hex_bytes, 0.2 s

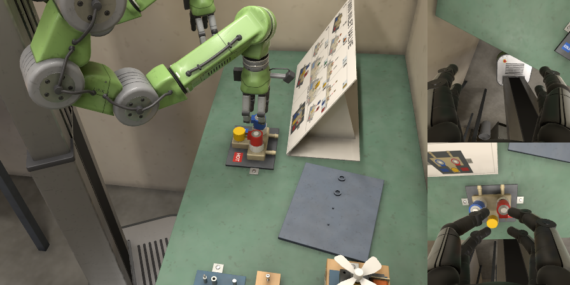R 42 763 898, -1 100 1, -21 1 -98, 28, tips 19 -22 147, 18 22 147, -18 22 146, -18 -22 147. L -90 718 1209, 0 100 0, 25 0 -97, 126, tips 18 74 147, 18 -74 147, -18 -74 147, -18 74 147. Base. Camera 908, -6 69 72, 100 9 0

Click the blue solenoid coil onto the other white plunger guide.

807A137D780681E800C738008008008008008008008008008008008007FB8087FD800800800000800800800800800800800800800800800800800800800
